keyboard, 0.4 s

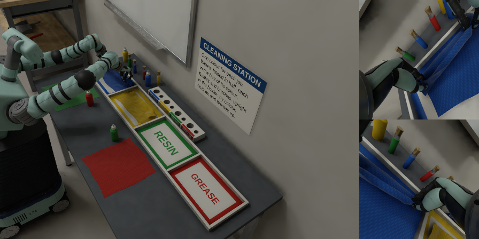R -254 1024 1423, -6 100 3, 82 3 57, 1, tips 9 29 105, 18 37 104, 3 49 105. L -367 1020 1546, -8 100 -6, -82 -10 -57, 0, tips 13 -26 105, 18 -39 105, 3 -38 106. Base. Camera 1066, 5 68 73, 100 -7 0

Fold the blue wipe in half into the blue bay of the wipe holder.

R> x1
